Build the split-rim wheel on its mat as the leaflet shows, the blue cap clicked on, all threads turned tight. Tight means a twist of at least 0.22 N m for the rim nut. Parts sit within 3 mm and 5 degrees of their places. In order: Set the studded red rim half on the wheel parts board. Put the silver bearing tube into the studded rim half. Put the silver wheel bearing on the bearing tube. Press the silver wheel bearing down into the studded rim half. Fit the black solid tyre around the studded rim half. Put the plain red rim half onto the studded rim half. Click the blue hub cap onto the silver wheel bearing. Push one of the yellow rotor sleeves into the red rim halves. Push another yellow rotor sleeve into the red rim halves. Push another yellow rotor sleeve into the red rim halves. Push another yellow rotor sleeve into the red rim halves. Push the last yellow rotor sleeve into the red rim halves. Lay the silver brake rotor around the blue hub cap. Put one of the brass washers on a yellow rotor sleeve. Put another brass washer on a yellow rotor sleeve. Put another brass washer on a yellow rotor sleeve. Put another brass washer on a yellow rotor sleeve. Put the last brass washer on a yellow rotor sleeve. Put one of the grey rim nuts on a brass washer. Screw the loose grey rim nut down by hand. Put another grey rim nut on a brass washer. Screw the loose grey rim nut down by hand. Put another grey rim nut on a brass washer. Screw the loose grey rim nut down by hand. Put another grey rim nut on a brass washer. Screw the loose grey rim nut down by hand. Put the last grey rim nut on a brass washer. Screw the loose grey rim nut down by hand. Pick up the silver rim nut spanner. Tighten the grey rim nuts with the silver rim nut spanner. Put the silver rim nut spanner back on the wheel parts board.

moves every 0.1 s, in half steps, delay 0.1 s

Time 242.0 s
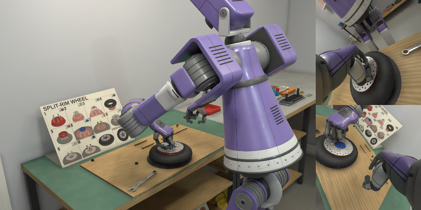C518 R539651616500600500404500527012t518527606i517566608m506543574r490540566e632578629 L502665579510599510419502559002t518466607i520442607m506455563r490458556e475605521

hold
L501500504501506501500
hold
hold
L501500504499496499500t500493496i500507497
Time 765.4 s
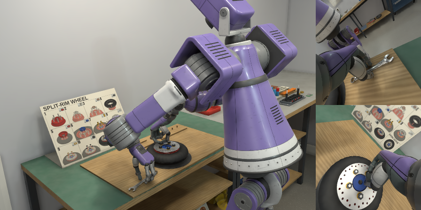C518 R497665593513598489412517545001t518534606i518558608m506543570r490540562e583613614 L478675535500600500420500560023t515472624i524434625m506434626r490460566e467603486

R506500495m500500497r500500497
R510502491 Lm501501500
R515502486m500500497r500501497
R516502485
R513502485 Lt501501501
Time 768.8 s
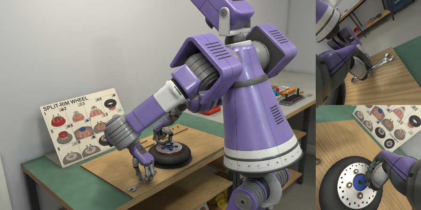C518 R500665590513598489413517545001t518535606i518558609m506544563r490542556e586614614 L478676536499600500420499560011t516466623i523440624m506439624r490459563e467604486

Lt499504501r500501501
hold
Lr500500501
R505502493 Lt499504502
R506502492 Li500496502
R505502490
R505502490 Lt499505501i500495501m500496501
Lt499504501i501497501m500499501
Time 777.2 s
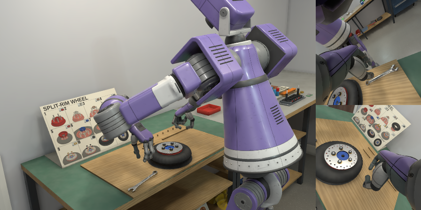C518 R529653609504600498405504532011t517529607i517565608m506544574r490540566e625594625 L478650535499600500420500560023t515472624i524434626m507434626r490460566e461592482

R555492536503492506500
R534494523501494501500
hold
R503502503500500500500
hold
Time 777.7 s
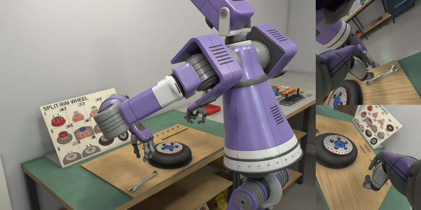C518 R540651616500600500404500527011t517529607i517565608m506544574r490540566e635586625 L478651535500600500420500560023t515472624i524434626m507434626r490460566e461592482

L500500500
hold
hold
hold
hold
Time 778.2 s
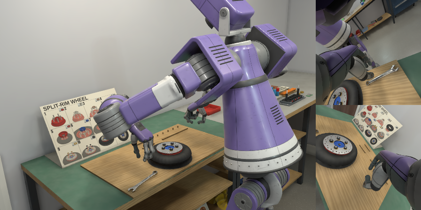C518 R539651616500600500404500527011t517529607i517565608m506544574r490540566e635586625 L478650535500600500420500560023t515472624i524434626m507434626r490460566e461592482

hold
hold
hold
hold
hold
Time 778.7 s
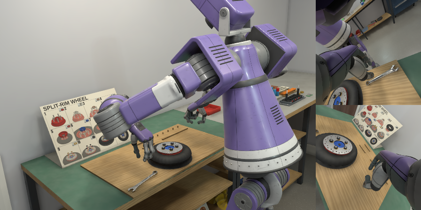C518 R539651616500600500404500527011t517529607i517565608m506544574r490540566e635586625 L478650535500600500420500560023t515472624i524434626m507434626r490460566e461592482

done
